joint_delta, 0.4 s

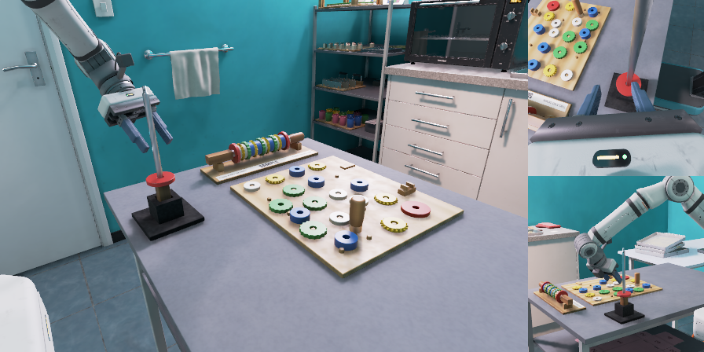R joints -58 40 88 -33 86 -38, 428 363 165, 23 -66 -71, -95 -32 0, 51. Torso joints 443. Base. Camera 227 -328 389, 51 75 -42, 81 -58 -4

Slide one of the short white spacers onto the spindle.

R575580370465507424500 B500500500
